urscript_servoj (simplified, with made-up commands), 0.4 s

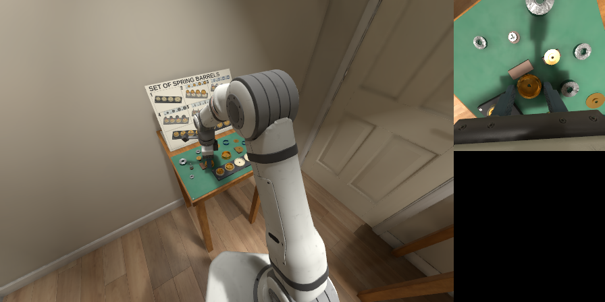R joints -31 29 101 0 49 -70, 521 272 24, 0 0 -100, 98 18 0, 48. Torso joints 444. Base. Camera 5 155 595, 72 5 -70, 6 -100 0
servoj([-0.5334, 0.5148, 1.7675, -0.0010, 0.8582, -1.2201])
rq_move(143)
set_torso([0.444])
set_base([0.000, 0.000, 0.0000])

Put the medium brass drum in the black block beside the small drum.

servoj([-0.5336, 0.5213, 1.7723, -0.0011, 0.8461, -1.2199])
